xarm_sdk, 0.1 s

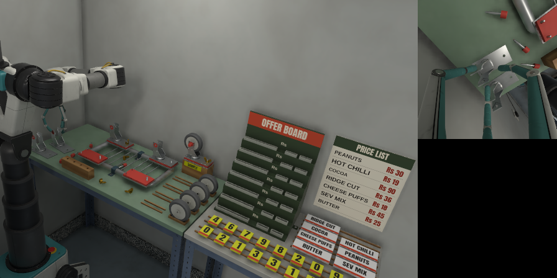R 369 186 101, 0 0 -100, -92 -39 0, 60, tips 0 -36 199, 31 18 199, -31 18 199. Base. Camera -736 -1220 981, 81 38 -45, 49 -86 13
arm.set_servo_cartesian([368.9, 185.8, 100.8, 179.9, -0.1, -66.9])
arm.set_gripper_position(289)
arm.move_thumb(0.0, -36.2, 199.4)
arm.move_index(31.3, 18.2, 199.4)
arm.move_middle(-31.1, 18.4, 199.0)
base.move(0.0, 0.0, 0.0)

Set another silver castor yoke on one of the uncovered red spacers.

arm.set_servo_cartesian([368.7, 185.2, 62.7, 179.9, -0.2, -66.9])
arm.set_gripper_position(292)
arm.move_thumb(0.0, -36.0, 199.4)
arm.move_index(31.9, 18.5, 200.0)
arm.move_middle(-31.2, 18.6, 198.9)
base.move(0.1, 0.0, 0.0)
